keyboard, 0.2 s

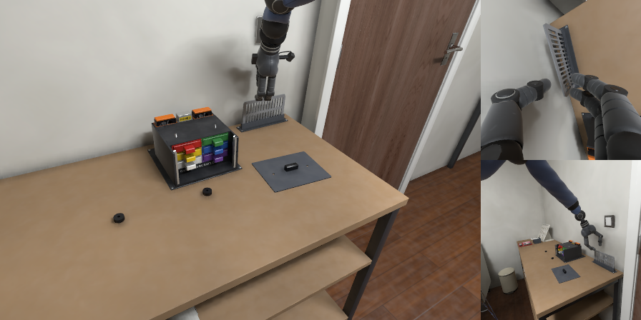R 89 424 1064, -6 90 44, 13 44 -89, 36, tips 0 -30 176, 15 28 178, -15 28 178. Base. Camera 1388, 2 56 83, 100 -4 0

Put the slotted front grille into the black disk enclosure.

> d17 f11 w20 i2 q13 x1
